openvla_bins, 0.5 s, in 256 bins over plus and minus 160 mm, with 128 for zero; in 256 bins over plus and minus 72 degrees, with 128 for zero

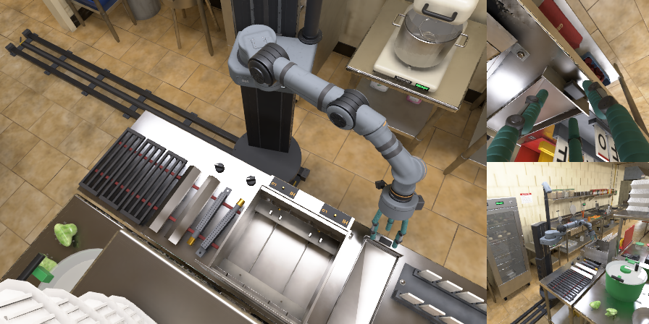R 473 246 1092, 6 76 65, 52 -58 62, 64. Base. Camera 2072, -8 -44 -89

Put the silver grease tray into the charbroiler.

132 152 147 128 128 128 128 128 128 128
